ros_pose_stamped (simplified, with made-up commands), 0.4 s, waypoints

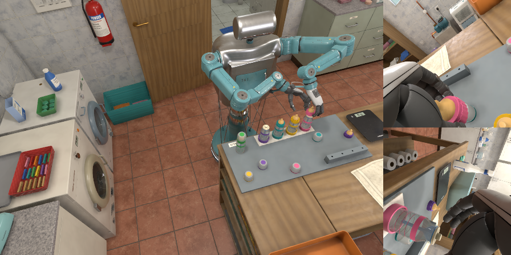R 387 203 1015, 84 0 -54, -1 100 -2, 63, tips 15 8 124, 21 86 125, 4 86 125. L 471 203 1060, 1 0 -100, -95 -32 -1, 39, tips 15 -19 124, 21 -73 125, 3 -74 125. Base. Camera 1209 -559 2063, -64 9 -76, 24 97 -9
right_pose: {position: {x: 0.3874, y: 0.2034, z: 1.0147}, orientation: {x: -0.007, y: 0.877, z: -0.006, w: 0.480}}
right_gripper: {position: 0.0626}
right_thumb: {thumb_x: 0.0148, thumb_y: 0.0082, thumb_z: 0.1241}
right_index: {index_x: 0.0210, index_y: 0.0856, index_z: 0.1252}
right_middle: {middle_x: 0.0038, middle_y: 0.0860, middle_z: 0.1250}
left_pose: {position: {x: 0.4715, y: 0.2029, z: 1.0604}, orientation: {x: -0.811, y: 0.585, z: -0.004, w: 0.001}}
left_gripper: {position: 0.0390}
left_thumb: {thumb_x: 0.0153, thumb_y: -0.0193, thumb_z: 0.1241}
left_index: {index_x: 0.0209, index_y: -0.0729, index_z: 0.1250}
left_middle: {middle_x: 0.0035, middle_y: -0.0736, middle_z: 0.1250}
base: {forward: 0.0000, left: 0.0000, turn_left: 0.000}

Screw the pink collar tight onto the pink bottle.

right_pose: {position: {x: 0.3967, y: 0.2282, z: 0.9625}, orientation: {x: -0.076, y: 0.855, z: 0.037, w: 0.511}}
right_gripper: {position: 0.0627}
right_thumb: {thumb_x: 0.0149, thumb_y: 0.0078, thumb_z: 0.1241}
right_index: {index_x: 0.0210, index_y: 0.0858, index_z: 0.1252}
right_middle: {middle_x: 0.0039, middle_y: 0.0862, middle_z: 0.1250}
left_pose: {position: {x: 0.4463, y: 0.2329, z: 1.0465}, orientation: {x: -0.835, y: 0.550, z: 0.000, w: 0.000}}
left_gripper: {position: 0.0244}
left_thumb: {thumb_x: 0.0164, thumb_y: -0.0394, thumb_z: 0.1195}
left_index: {index_x: 0.0203, index_y: -0.0597, index_z: 0.1222}
left_middle: {middle_x: 0.0039, middle_y: -0.0655, middle_z: 0.1230}
base: {forward: 0.0000, left: 0.0002, turn_left: 0.000}
